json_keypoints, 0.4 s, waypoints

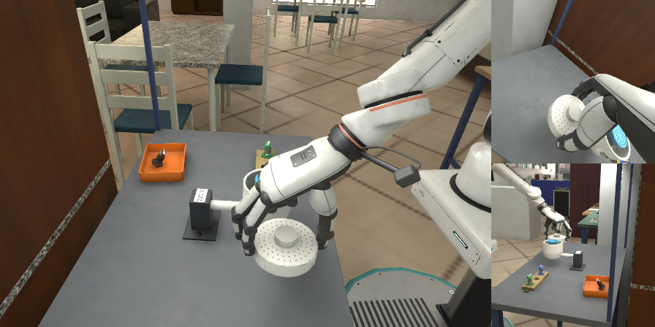R 584 167 123, 1 1 -100, 100 -2 1, 106, tips 22 3 177, 34 131 178, 9 131 178, -15 61 79, -31 60 72. Base. Camera 700 584 563, -8 -83 -55, -100 8 3
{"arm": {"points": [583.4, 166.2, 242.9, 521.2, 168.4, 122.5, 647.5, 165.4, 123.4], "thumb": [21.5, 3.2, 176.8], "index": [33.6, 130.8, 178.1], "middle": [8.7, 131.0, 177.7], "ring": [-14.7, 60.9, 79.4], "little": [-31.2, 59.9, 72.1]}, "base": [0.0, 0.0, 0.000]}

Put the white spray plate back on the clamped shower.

{"arm": {"points": [585.5, 150.3, 278.6, 529.9, 145.3, 158.6, 640.9, 156.8, 158.6], "thumb": [23.5, 43.3, 173.8], "index": [31.7, 109.0, 178.1], "middle": [8.7, 112.8, 176.6], "ring": [-14.7, 60.7, 79.4], "little": [-30.3, 59.3, 72.6]}, "base": [0.0, -0.1, 0.000]}
